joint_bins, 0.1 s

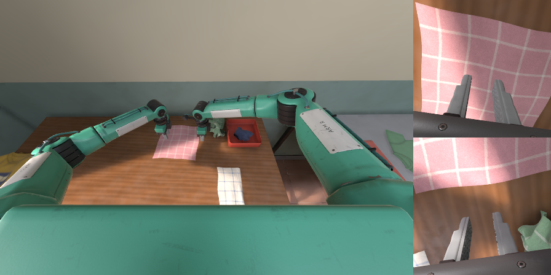R joints 79 7 -111 72 86 -66 -19, 611 26 869, 0 0 -100, 100 -6 0, 28. L joints 55 38 -72 84 63 -83 -50, 625 241 867, 0 0 -100, 100 -6 0, 28. Torso joints 757. Base. Head 0 54. Camera 131 4 1538, 58 0 -82, 0 -100 0

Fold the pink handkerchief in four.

128 128 128 128 128 128 128 66 128 128 128 128 128 128 128 66 128 134 142 128 128 128
